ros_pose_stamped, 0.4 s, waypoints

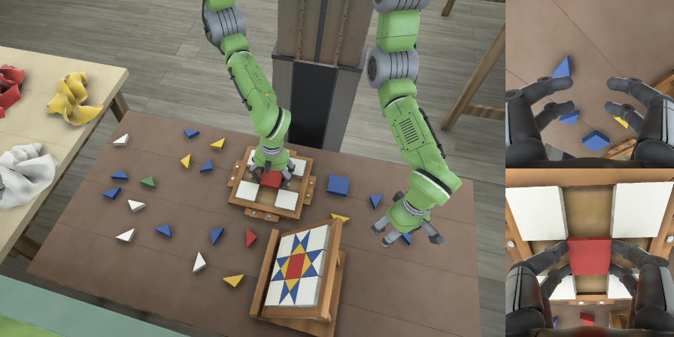R 257 -50 30, 0 0 -100, 0 100 0, 52, tips 18 -34 146, 18 34 146, -18 34 146, -18 -34 147. L 352 301 63, 0 0 -100, 69 -72 0, 39, tips 18 28 131, 18 -28 131, -18 -28 130, -18 28 131. Base. Camera 776 88 914, -51 -19 -84, -29 96 -4
right_pose: {position: {x: 0.2574, y: -0.0500, z: 0.0302}, orientation: {x: 0.002, y: -1.000, z: 0.001, w: 0.002}}
right_gripper: {position: 0.0524}
right_thumb: {thumb_x: 0.0184, thumb_y: -0.0342, thumb_z: 0.1461}
right_index: {index_x: 0.0184, index_y: 0.0343, index_z: 0.1463}
right_middle: {middle_x: -0.0184, middle_y: 0.0342, middle_z: 0.1463}
right_ring: {ring_x: -0.0184, ring_y: -0.0341, ring_z: 0.1465}
left_pose: {position: {x: 0.3518, y: 0.3011, z: 0.0627}, orientation: {x: -0.927, y: -0.374, z: 0.000, w: 0.000}}
left_gripper: {position: 0.0393}
left_thumb: {thumb_x: 0.0184, thumb_y: 0.0275, thumb_z: 0.1308}
left_index: {index_x: 0.0184, index_y: -0.0278, index_z: 0.1307}
left_middle: {middle_x: -0.0184, middle_y: -0.0279, middle_z: 0.1304}
left_ring: {ring_x: -0.0184, ring_y: 0.0281, ring_z: 0.1306}
base: {forward: 0.0000, left: 0.0000, turn_left: 0.000}

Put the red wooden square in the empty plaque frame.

right_pose: {position: {x: 0.2576, y: -0.0500, z: 0.0292}, orientation: {x: 0.004, y: -1.000, z: 0.001, w: 0.002}}
right_gripper: {position: 0.0514}
right_thumb: {thumb_x: 0.0184, thumb_y: -0.0352, thumb_z: 0.1461}
right_ring: {ring_x: -0.0184, ring_y: -0.0342, ring_z: 0.1466}
left_pose: {position: {x: 0.3517, y: 0.3011, z: 0.0627}, orientation: {x: -0.927, y: -0.374, z: 0.000, w: 0.000}}
left_gripper: {position: 0.0396}
left_thumb: {thumb_x: 0.0184, thumb_y: 0.0273, thumb_z: 0.1308}
left_index: {index_x: 0.0184, index_y: -0.0275, index_z: 0.1308}
left_middle: {middle_x: -0.0184, middle_y: -0.0274, middle_z: 0.1305}
left_ring: {ring_x: -0.0184, ring_y: 0.0277, ring_z: 0.1307}
base: {forward: -0.0001, left: 0.0000, turn_left: 0.000}
